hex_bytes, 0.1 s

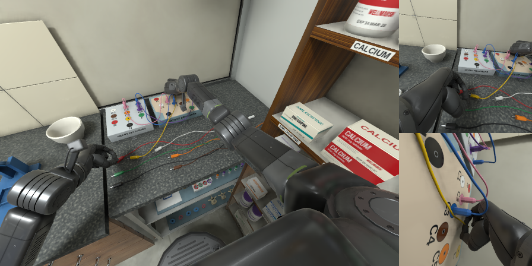R -127 481 715, 10 69 71, -99 0 15, 0, tips 18 39 106, 19 50 108, 7 44 68, -9 40 60, -21 40 54. L -281 440 286, 47 75 47, 70 1 -71, 0, tips 17 -40 106, 19 -51 107, 7 -44 68, -10 -41 61, -21 -40 55. Base. Camera 531, 0 75 66, 100 -1 0

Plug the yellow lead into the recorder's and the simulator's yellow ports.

7F18067F9800800800FFB800800800800800800800800800800800800800800800800800800800800800FFF800800800800800800800800800800800800800800800800800800
